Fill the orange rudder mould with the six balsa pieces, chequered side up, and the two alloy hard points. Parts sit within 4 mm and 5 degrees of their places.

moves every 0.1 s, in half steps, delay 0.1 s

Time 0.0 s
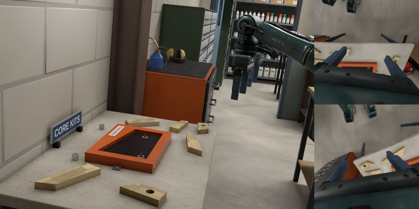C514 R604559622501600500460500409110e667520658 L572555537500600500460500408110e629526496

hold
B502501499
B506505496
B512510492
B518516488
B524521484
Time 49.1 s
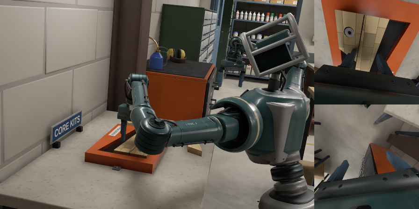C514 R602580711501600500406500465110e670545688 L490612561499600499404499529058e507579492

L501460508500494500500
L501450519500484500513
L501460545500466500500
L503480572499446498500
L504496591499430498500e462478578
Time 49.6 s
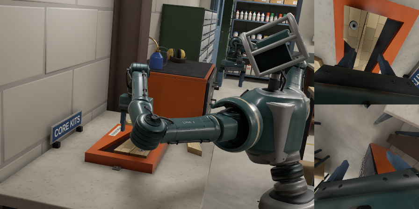C514 R602580711501600500406500465110e670545688 L490602568499600499401499512071e500578503

L506502599502422499500e469462579
L504502602502420499500e475462581
L505506604502420499500e478474589
L505510604500420500500
L505512604501418502500
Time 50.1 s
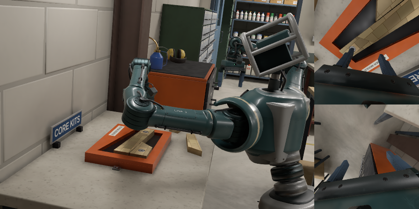C514 R602581711501600500406500465110e670546688 L492603594500600499416500445071e494570526

L505516604503418501500
L504518606503420501500
L505520604502420499500
L505520604502420499500e511494592
L505518604502420499500e519492594
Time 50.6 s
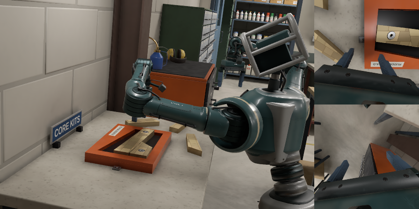C514 R602580711501600500406500465110e670545688 L493607621500600499474499403071e494569551

L503516604501420502500
L502514601501422502500
L503512594501426502500
L502508570502444499500
L501506545502464499500
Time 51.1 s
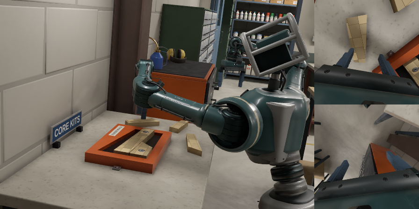C514 R602580711501600500406500465110e670545688 L494611645500600499536499407071e501568572

L498504522503482501500
hold
L498500501500500500500
hold
hold
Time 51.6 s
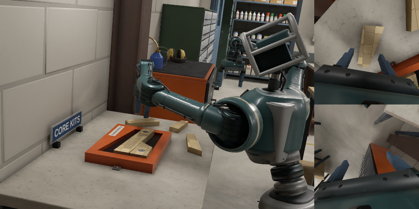C514 R602580711501600500406500465110e670545688 L494612651500600499551499414071e504569578

hold
L502506499
L503514497
L503526497
L501534497
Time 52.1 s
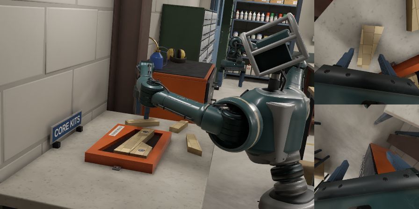C514 R602580711501600500406500465110e670545688 L495614650500600499551499414071e504570577

L502530499
L500518500500500500473
L500510500
hold
hold
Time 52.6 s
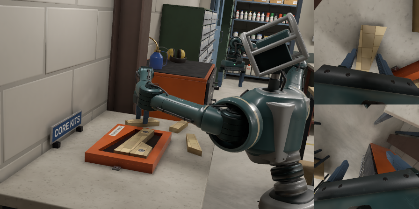C514 R602580711501600500406500465110e670545688 L495619650500600499551499414050e503573577

hold
hold
L499492498
L500478494500504500495e499482498
L495452476500520500500e492470475
L489432452500538500500
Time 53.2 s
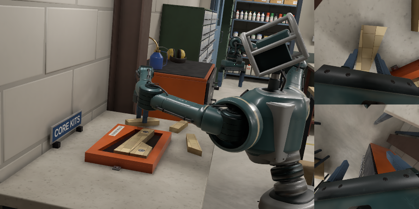C514 R602581711501600500406500465110e670546688 L495617650500600499550499413048e503571576

L484426422500558500500
L479438401500576500500
L477460391500584500500
L476482387498586501500e474504392
L476498387498588501500e481508393
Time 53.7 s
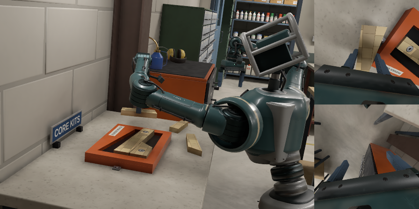C514 R602580711501600500406500465110e670545688 L491602630500600500498500400048e496566557

L476504387497588499500e488514395
L477506389497588499500e495520396
L477508389498588501500e503518395
L477508389500588500500
L476510387500588500500
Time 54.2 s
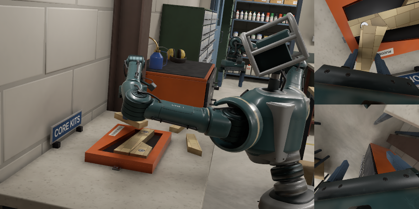C514 R602581711501600500406500465110e670546688 L484602597499600500422499437048e494571524

L476512387498588501500
L475512389496588501500
L476510393498586501500
L479510401497580499500
L485508424498560501500
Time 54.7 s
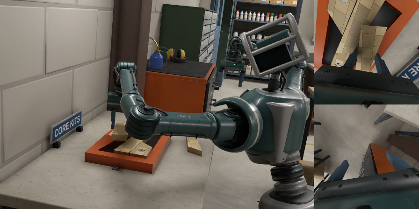C514 R602580711500600500406500465110e670546688 L478605568500600500400500510048e502576500

L489504452498540501500
L495502478498520501500
L497502493
hold
hold
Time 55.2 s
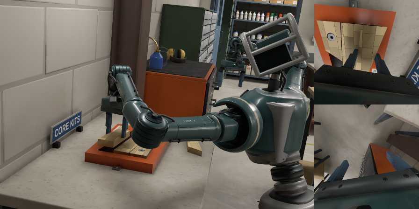C514 R602580711501600500406500465110e670546688 L476606559500600499406500534048e505577496

hold
L500502500501500502500
L501506502501500504500
L503510501500500504500
L502512499
L502510499
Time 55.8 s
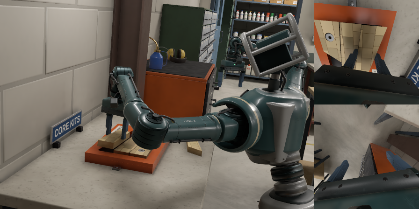C514 R602580711501600500406500465110e670546688 L476608560497600499406498534048e505577495

L502508499
L502506499
L504504499
L504506499
L502510499
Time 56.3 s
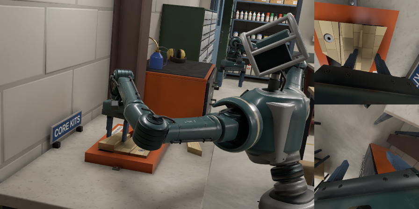C514 R602580711501600500406500465110e670546688 L476609559497600499406498534048e506577494

L500510500
L497506499
L497504499
hold
L500502500
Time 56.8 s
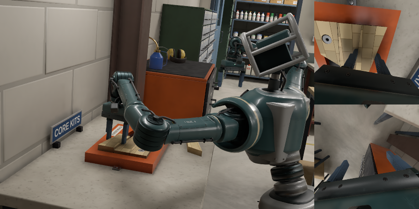C514 R602580711501600500406500465110e670546688 L476611559497600499406498534048e506578493

hold
hold
L500500500
hold
L500500500502500499510
L500500500500500500509
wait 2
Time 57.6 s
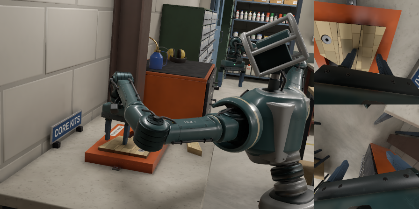C514 R602580711501600500406500465110e670546688 L476612559497600499406498534057e506578493

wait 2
L500490500
L503478501
L509460505500498500500
L520452511500496500505
L547462526502492499500e493484514
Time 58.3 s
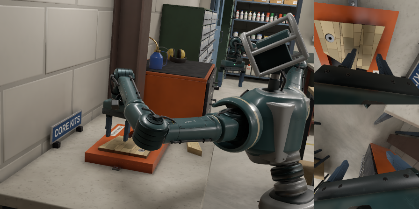C514 R602580711501600500406500465110e670546688 L477606560497600499406498533057e505577495

L577482540502488499500
L596496552499486498500
L607502556499484498500
L610508559499484498500
L612512558501484497500e475482555
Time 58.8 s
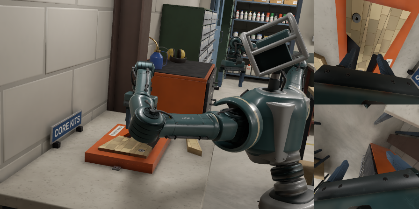C514 R602580711501600500406500465110e670545688 L496602570497600499403498524062e502574501

L613518560500484496500
L611520561500484496500
L611524561500484496500
L610526559501484497500
L608524558501484497500e488478615
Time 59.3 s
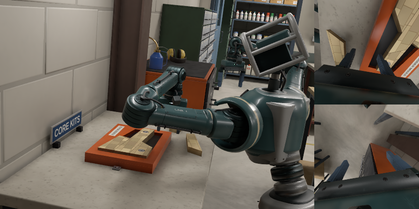C514 R602580711501600500406500465110e670545688 L525606586498600499400498510062e495570521

L600522555501484497500e499474615
L577516540501488497500e504484591
L550512527501492497500e505494561
L523506514
hold
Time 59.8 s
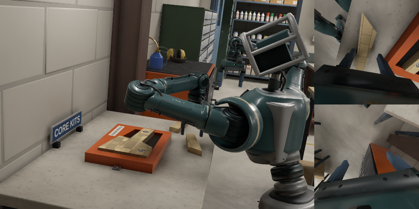C514 R602580711501600500406500465110e670545688 L547611598499600499400499497062e494565547

L501502502
hold
L500500500
hold
L500500500
L501506502
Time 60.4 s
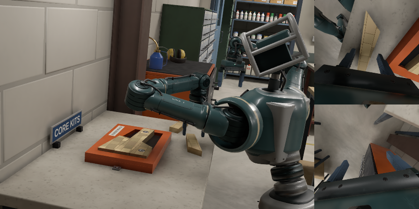C514 R602580711501600500406500465110e670545688 L548612599500600499400500497062e494565547

L501512502
L501524502
L501532502
L501528502
L500516500500500500473
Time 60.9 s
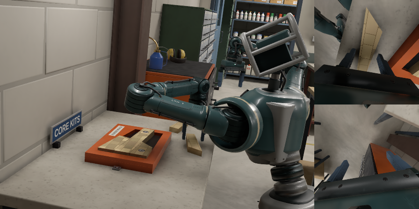C514 R602580711501600500406500465110e670545688 L548618599500600499400500497062e494568548

L500508500
L500504500
L500502500
hold
hold
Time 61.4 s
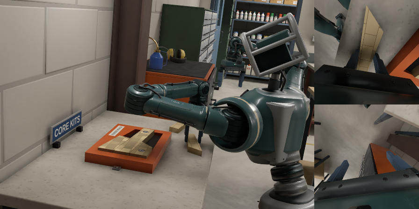C514 R602580711501600500406500465110e670545688 L548619599499600499400499497041e494569548

L498492501
L495480498500502500500
L479454491501506502500
L458434482501508502500
L430432472500512500500
L412446464500516500500
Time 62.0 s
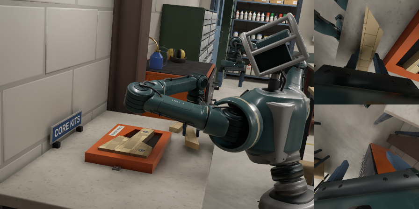C514 R602580711501600500406500465110e670545688 L542608597499600500400499502041e494565538

L404470461500518500500
L402490460500520500500
L403504462498520501500e511524420
L410510463499518503500e514518434
L433514473499512503500
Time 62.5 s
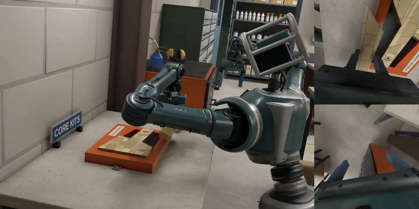C514 R602580711501600500406500465110e670545688 L519603587500600500401500517041e495570520

L456516483500508500500
L480512493
L493508499
hold
hold
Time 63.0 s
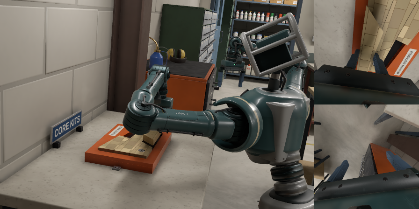C514 R602580711501600500406500465110e670545688 L509606583500600499403500524041e497573512

hold
L500500500499500503500
L499504498500500506500
L499508498500500506500
L500510500
L498510501
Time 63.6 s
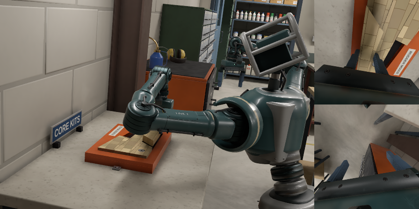C514 R602580711501600500406500465110e670545688 L509607582497600499403497523041e497573512

L496510500
L496510500
L498512501
L500510500
L502508499
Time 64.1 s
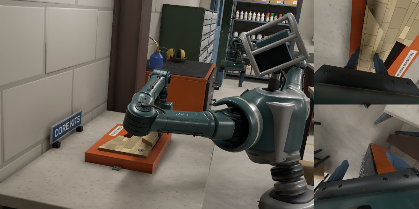C514 R602580711501600500406500465110e670545688 L508610583497600499403497523041e497574512

L503506501
L501506502
hold
hold
hold
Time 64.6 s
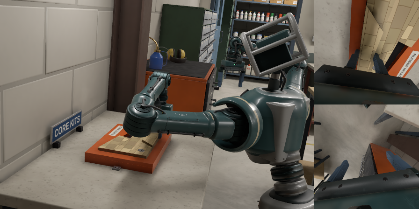C514 R602580711501600500406500465110e670545688 L508612583497600499403497523041e497575512

L500500500500500500510
L500500500500500500509
hold
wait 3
L500490500
L500478500
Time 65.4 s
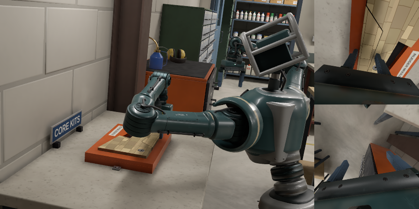C514 R602580711501600500406500465110e670545688 L508612583497600499403497523050e497575512

L503460507
L508452520500502500509
L521462546
L531482572499504498500e487464579
L539496592499508498500e490460597
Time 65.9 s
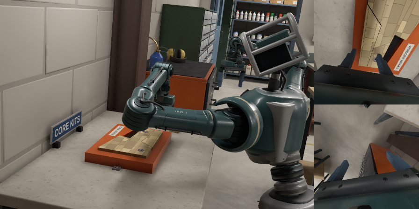C514 R602580711501600500406500465110e670545688 L510603587497600499403497524059e495571518

L543502601499508498500e493470606
L545508605502508499500e500482612
L545512607502508499500e507490614
L545516607502508499500e514494611
L545520607501508497500e522498608
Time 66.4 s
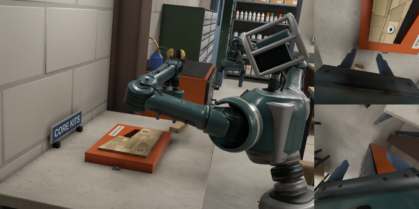C514 R602580711501600500406500465110e670545688 L521603613498600499405498531059e494564546

L545524605501508497500
L545524605502508499500
L544524603502508499500
L539520596502508499500
L529516572502506499500
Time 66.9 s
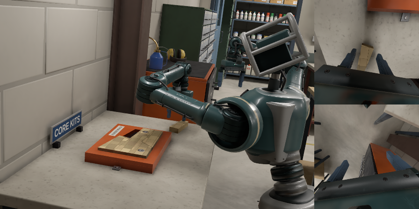C514 R602580711501600500406500465110e670545688 L533609641499600499407499538059e503565574

L519512546
L507506523502502499500
L501504508
hold
hold
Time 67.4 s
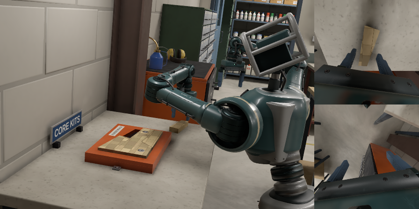C514 R602580711501600500406500465110e670545688 L538612652500600499409500541059e509567584

hold
L500504500
L500512500
L499526498e497506497
L499534498
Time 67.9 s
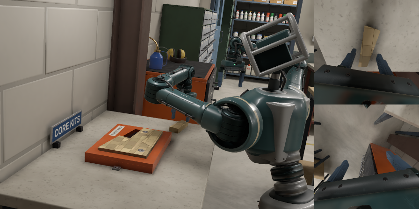C514 R602580711501600500406500465110e670545688 L538614652500600500409500541059e509568584

L500528500
L500518500500500500473
L500508500
L500504500
hold
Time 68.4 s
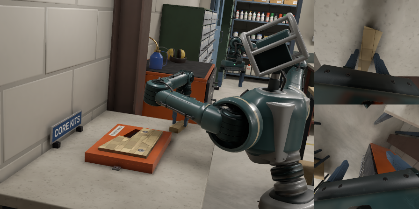C514 R602580711501600500406500465110e670545688 L538619652499600500409500541038e508569583

L500502500
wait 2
L499494498
L496480495
L481452480
L464430459500498500500
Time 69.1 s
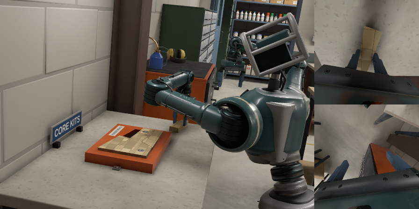C514 R602581711501600500406500465110e670545688 L537616651500600500409500541037e507568582

L443426433
L429438414500498500500e459472409
L419462406498496501500
L417484402
L417500402497496499500
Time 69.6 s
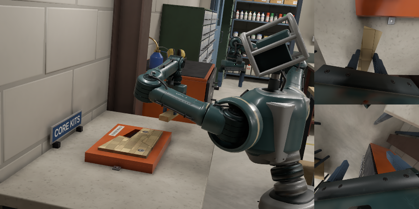C514 R602581711501600500406500465110e670546688 L522601634499600500408499539037e499562564

L417506402
L418508404500498500500e485514394
L418510404498496501500e493514393
L419514406498496501500e500518399
L424516414e505520412
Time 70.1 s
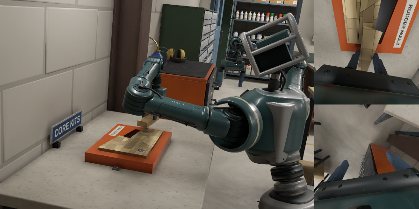C514 R602581711500600500406500465110e670546688 L499603606500600499407500536037e493568531

L443514434500498500500
L464510459
L484506481
hold
L500502500
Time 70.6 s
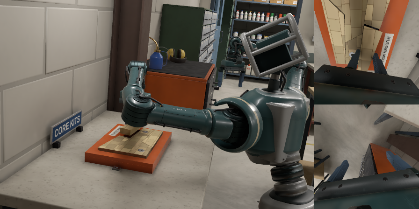C514 R602580711501600500406500465110e670546688 L488606593500600500406501535037e495571521

hold
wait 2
L500502500499500503500
L499504498500500504500
L501508497501500504500
L502510499
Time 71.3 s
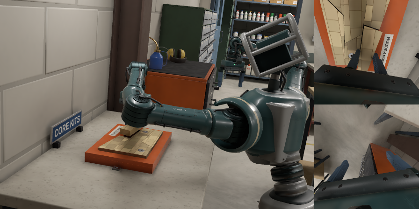C514 R602580711501600500406500465110e670546688 L488607593498600499406499535037e495571521

L500510500
L501508497
L503506497
L503504497
L501506497
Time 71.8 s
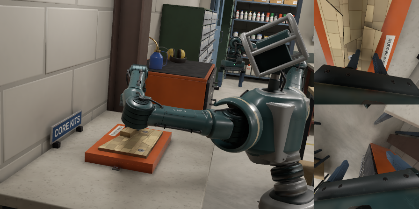C514 R602580711501600500406500465110e670546688 L489609592498600500406498535037e495572520

L499508498
L500510500
L501510502
L501508502
L500506500
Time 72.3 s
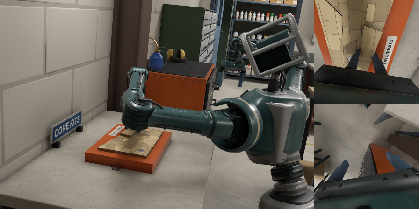C514 R602580711501600500406500465110e670546688 L489611592498600500406498534037e495573519

hold
hold
hold
L500500500500500500510
L500500500500500500509
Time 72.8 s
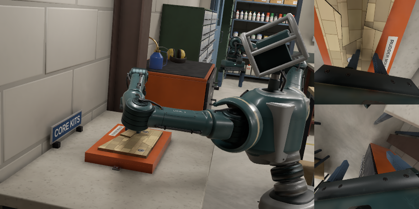C514 R602580711501600500406500465110e670546688 L489612592498600500406498534043e495573519

hold
hold
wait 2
L500494500
L500482500
L501458493
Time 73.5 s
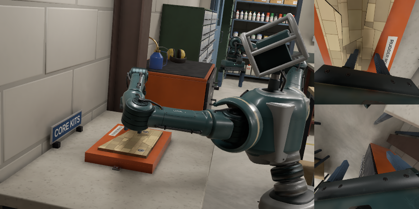C514 R602580711501600500406500465110e670546688 L488610592498600500406498534046e495572519

L503434481500500500534
L506414457e511468478
L512406433e521458455
L517420413e527466439
L518442406497500499500e532482429
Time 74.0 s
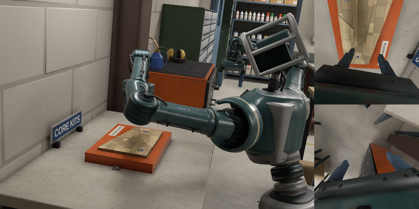C514 R602580711501600500407500465110e670545688 L491590579498600500406498535076e499565511

L519470404e538494422
L519488408e545496419
L515498425499500498500e543498431
L510500444e534498452
L508500456e530498462
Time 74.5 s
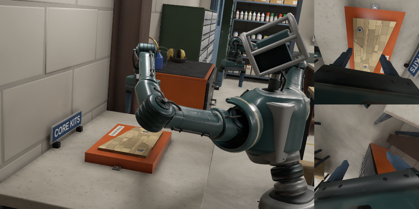C514 R602581711501600500406500465110e670546688 L495586558499600500406499535080e509564492

L509498458e529498465
L508500460499500498500e528500467
L505500470e523498476
L502500484
hold
